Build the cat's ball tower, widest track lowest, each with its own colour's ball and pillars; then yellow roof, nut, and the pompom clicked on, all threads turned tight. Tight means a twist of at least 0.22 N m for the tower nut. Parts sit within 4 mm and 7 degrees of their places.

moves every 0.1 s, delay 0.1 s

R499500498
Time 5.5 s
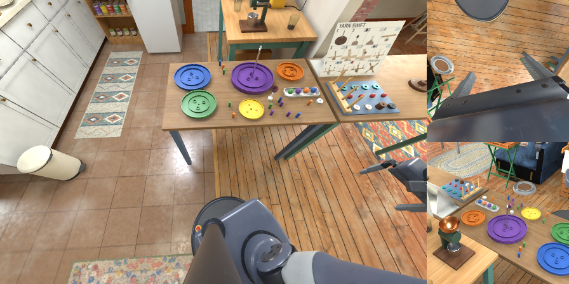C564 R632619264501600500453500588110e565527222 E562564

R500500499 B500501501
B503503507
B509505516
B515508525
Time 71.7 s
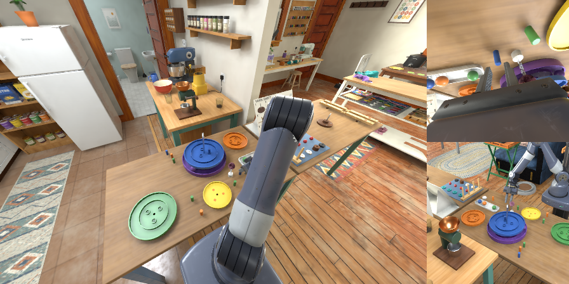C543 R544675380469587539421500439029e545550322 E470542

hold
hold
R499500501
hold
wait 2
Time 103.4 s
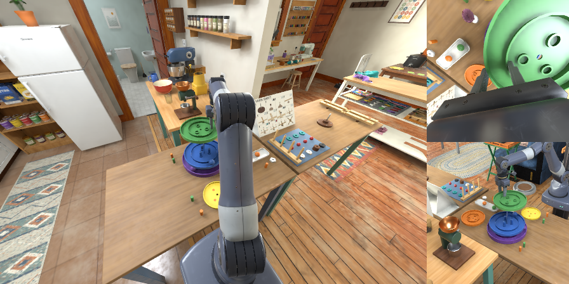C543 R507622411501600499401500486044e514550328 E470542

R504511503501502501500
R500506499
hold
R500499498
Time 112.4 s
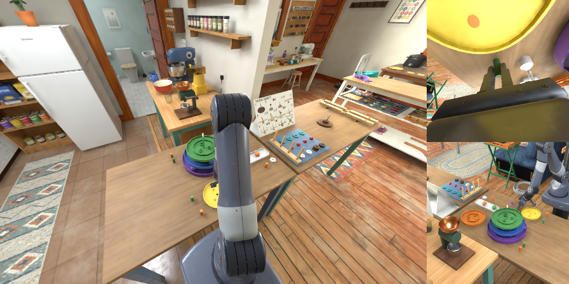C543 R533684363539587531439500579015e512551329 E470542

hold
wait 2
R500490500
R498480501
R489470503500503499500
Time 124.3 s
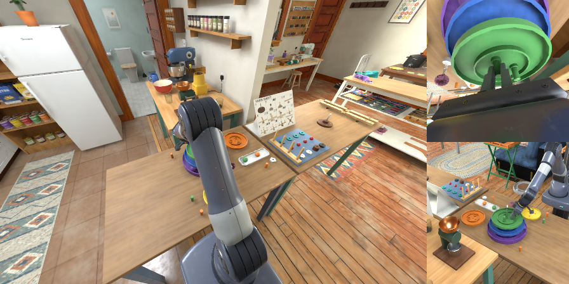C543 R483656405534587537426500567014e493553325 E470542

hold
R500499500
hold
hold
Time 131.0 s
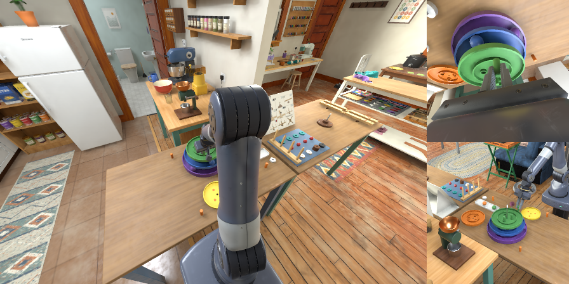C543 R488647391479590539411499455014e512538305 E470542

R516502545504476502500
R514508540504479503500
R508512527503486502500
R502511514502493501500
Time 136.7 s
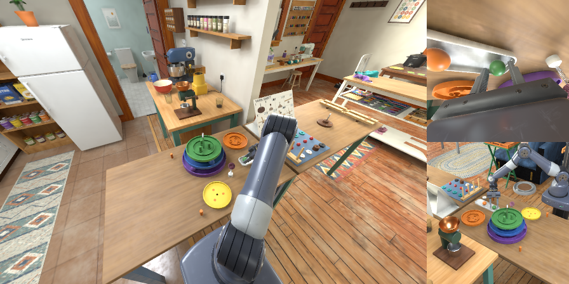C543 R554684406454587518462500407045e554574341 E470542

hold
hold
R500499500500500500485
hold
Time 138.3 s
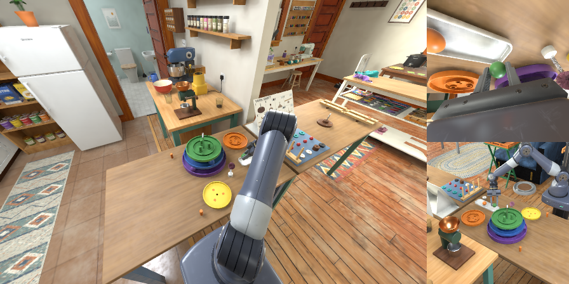C543 R549675407453587517466501406034e551570340 E470542

R451461503499489501500
R448463504500488501500
R447466504500488500500
R448471504500488500500
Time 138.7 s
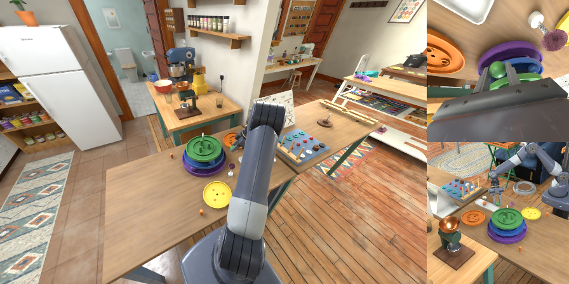C543 R528659408451587509482500402034e539561337 E470542

R451478503500489501500
R463490502500493501500
R476500501500496501500
R489502501
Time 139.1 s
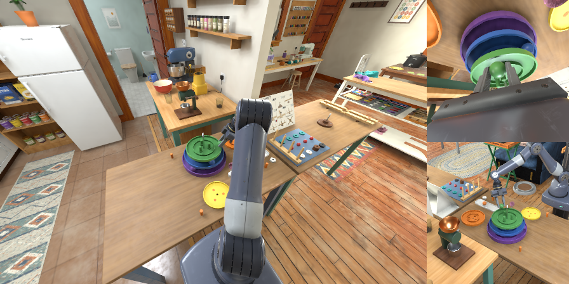C543 R510652410450587502495499400034e529558337 E470542

hold
hold
hold
R499507499
R498513498
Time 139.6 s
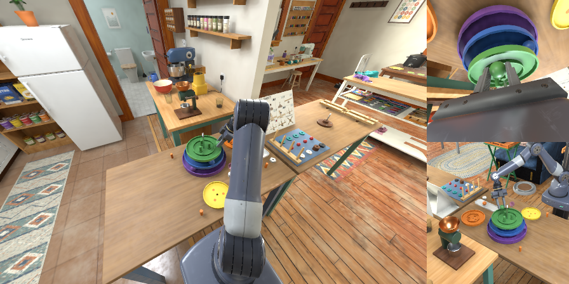C543 R508653410450586502496499400034e528559337 E470542

R498513498
R500508499
R500505499
R500503499
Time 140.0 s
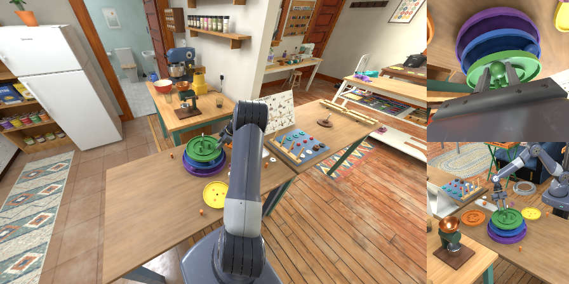C543 R508658410450586502496499400034e528561339 E470542

hold
hold
hold
R500500499500500500510
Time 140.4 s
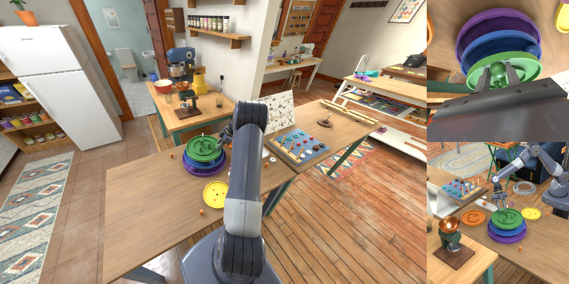C543 R508659410450586502496500400034e528561339 E470542

hold
hold
hold
hold
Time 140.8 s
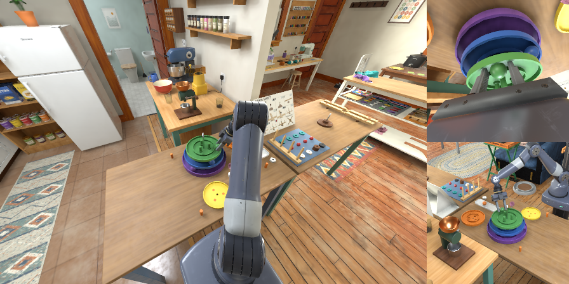C543 R508659410450586502496499400044e528561340 E470542

hold
R504492499
R507485500
R510485501501500498500
R514490505500500496500
R521500513500501493500
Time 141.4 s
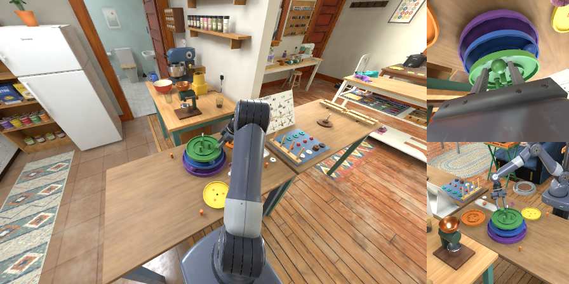C543 R510654410451587502496500400044e529560338 E470542

R528511521500502489513
R534521528499502485500
R537527533499502483500
R536529534499503482500
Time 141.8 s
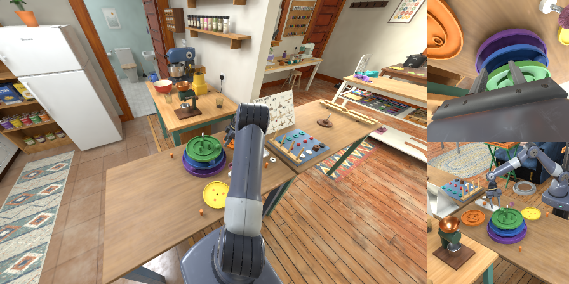C543 R522658419465594502494500400053e531566343 E470542

R535530535499503482500
R530529532499503483500
R524528527499503486500
R516522518499502490500
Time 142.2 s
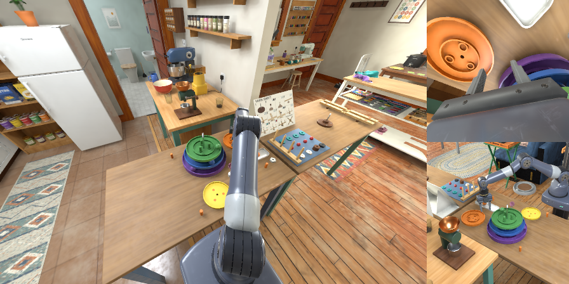C543 R537671433490599501489500401057e531584354 E470542

R509516509500501494500
R504507503
hold
R500499500
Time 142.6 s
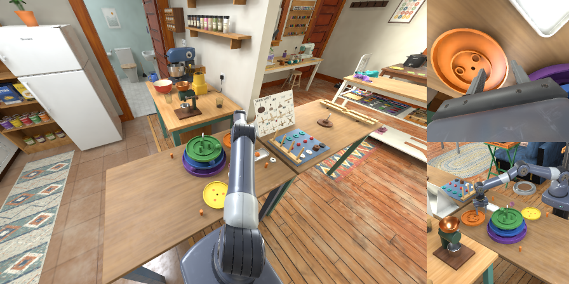C543 R542678439500600500487500401057e531596359 E470542

hold
R500501499
R500507498
R500515497500501500500
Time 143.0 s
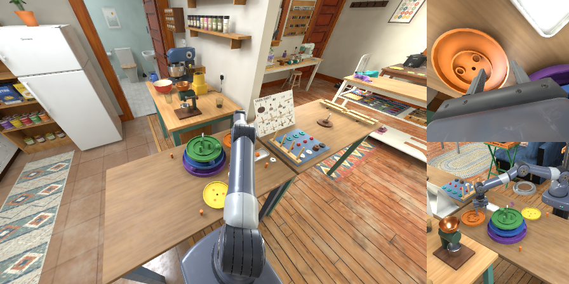C543 R542679439500600500487500401057e531596359 E470542

R500517497
R500514498
R500507498
hold
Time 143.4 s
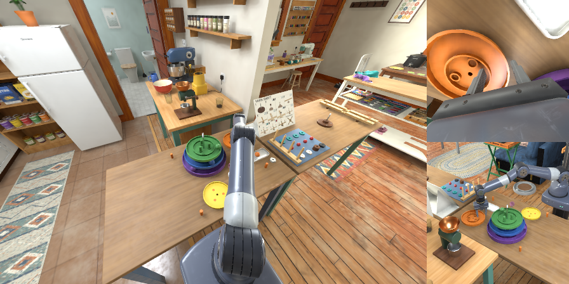C543 R542685439500600500486500401057e531599360 E470542

R500499499
R500499499500500500460
R500499499500500500460
R500499499500500500460
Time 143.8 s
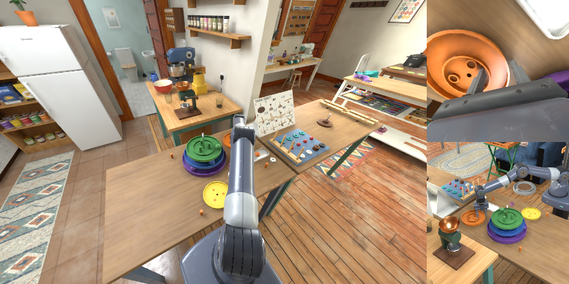C543 R542686438500600500487500401057e531599360 E470542

R500499499500500500460
R500499499500500500490
R500499499500500500490
R500499499500500500490
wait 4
R500490499
R499480499
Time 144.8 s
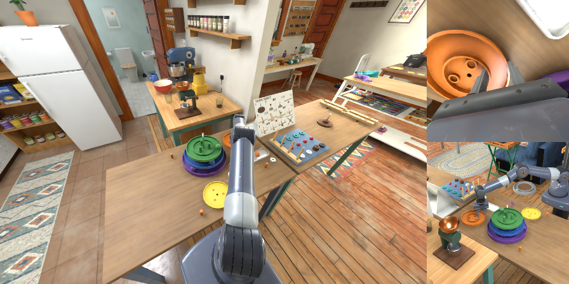C543 R542686438500600500486500401045e531599360 E470542

R498467498501499499500
R497458496501497499500
R493451492500495500500
R489451488500493500500
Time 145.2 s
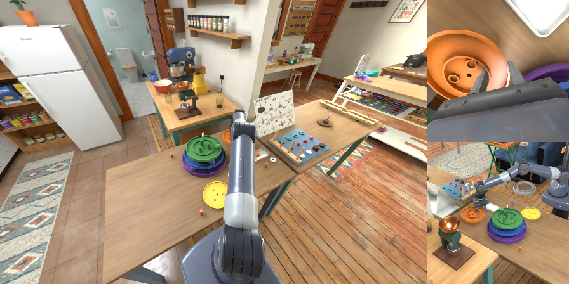C543 R541674438500600500488500401045e530591357 E470542

R485451485500491500500
R483453483500490499500
R481455481501489499500
R479457479501488500500
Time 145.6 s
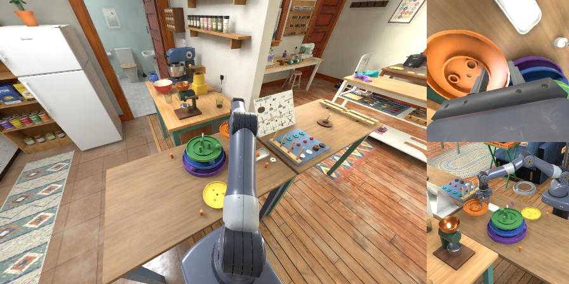C543 R535653432501600500501500400045e527576350 E470542

R477459476500487500500
R476462475500486500500
R473464473500486500500
R471467471500485500500
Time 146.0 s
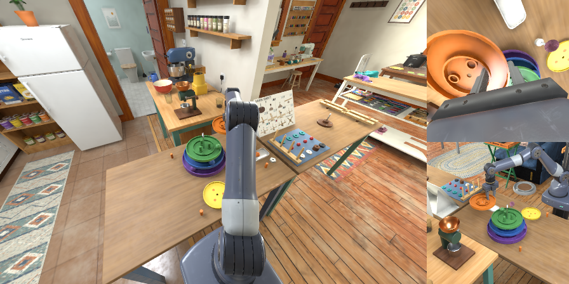C543 R525636422502600500521500402045e522561339 E470542

R468472469500484500500
R467477468500484501500
R466483467500484501500
R466490467500485501500
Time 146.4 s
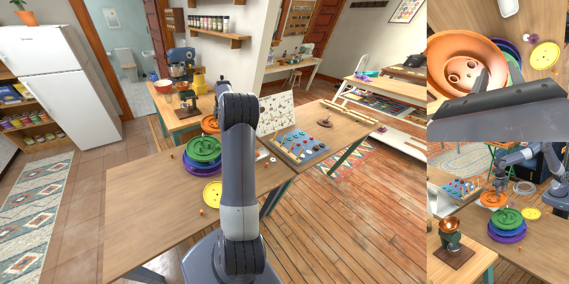C543 R512624409501600500543500410045e516549327 E470542

R471500472500487501500
R478507479500490501500
R488510488
R496510495500499501500
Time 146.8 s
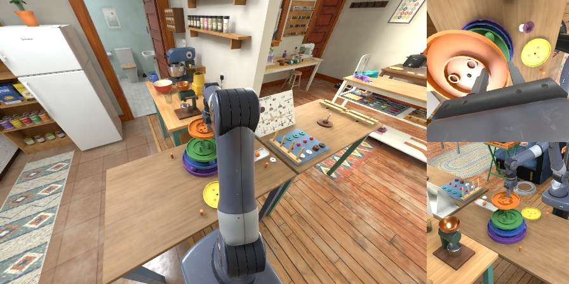C543 R499624398501600500560500420045e512544317 E470542

R500506499
hold
hold
hold
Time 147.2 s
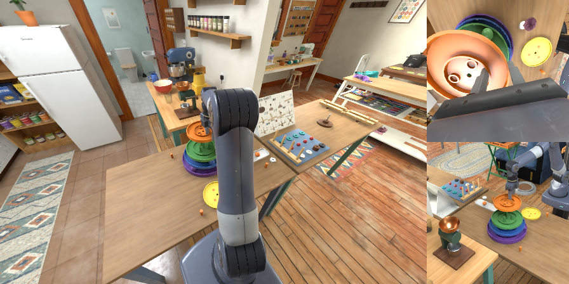C543 R498627397500600500561500421045e512544317 E470542

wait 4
R500501499
R499503499
R499504499
R500505499
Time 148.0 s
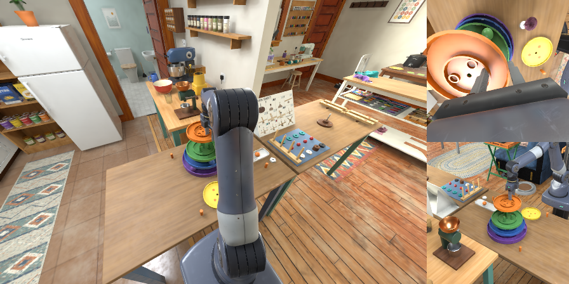C543 R497628397500600500561500420045e512544318 E470542

R500505499
R500504499
hold
R501500500
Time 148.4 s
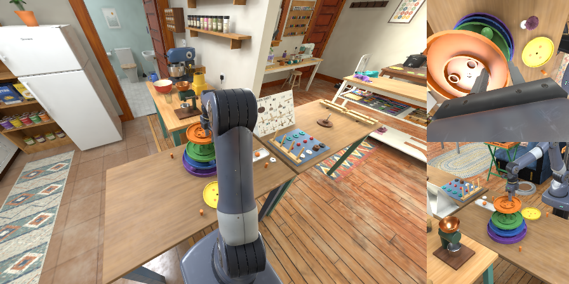C543 R497630396500600500561500420045e511544318 E470542

hold
hold
R500507499
R500516499
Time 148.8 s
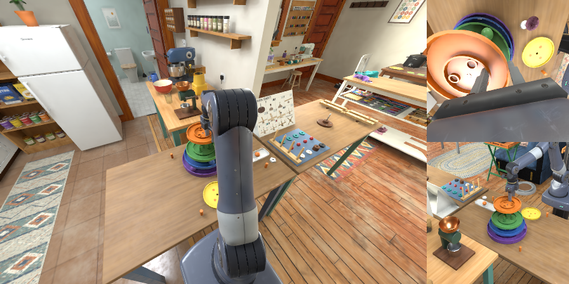C543 R497630397500600500561500421045e511544318 E470542

R500527499
R501533499
R501531499
R501521499
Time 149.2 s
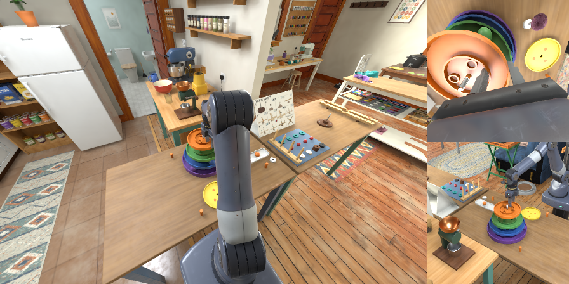C543 R497643397500600500561500421045e511547322 E470542

R500513499
R500509499
R500504499
hold
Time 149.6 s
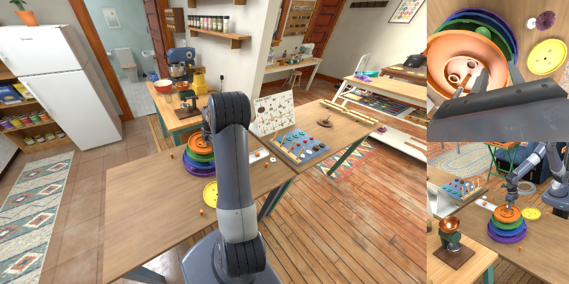C543 R497649397500600500561500421045e510548325 E470542

R501499499
hold
R501500499500500500510
hold
hold
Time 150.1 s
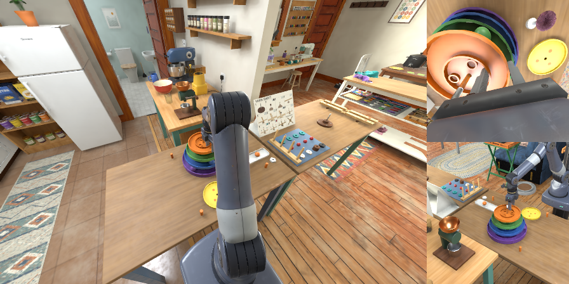C543 R497649397500600500561500421047e510549325 E470542

hold
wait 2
R500490500
R500482498
R499480489499500501500
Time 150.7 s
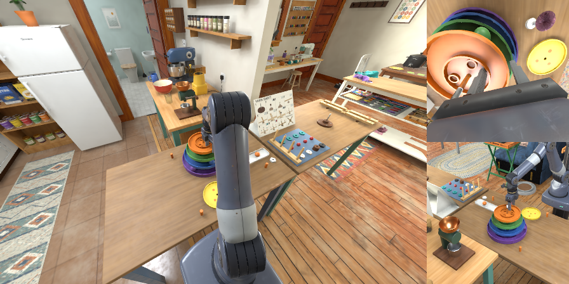C543 R497648397500600500561500421055e510548324 E470542

R498486477498500502474
R497495462497500504500
R496505450496500506500
R495512443495500506500
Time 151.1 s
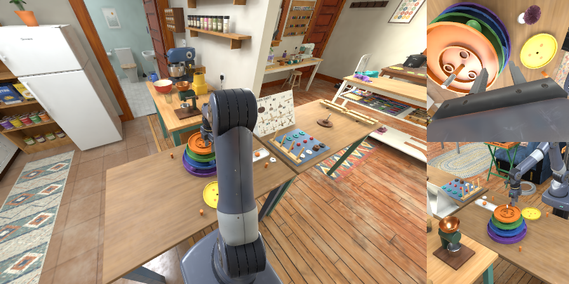C543 R496643387497600498561500421043e512543316 E470542

R494517441495500506500
R494519442495500506500
R494520443495500506500
R494522444495500506500
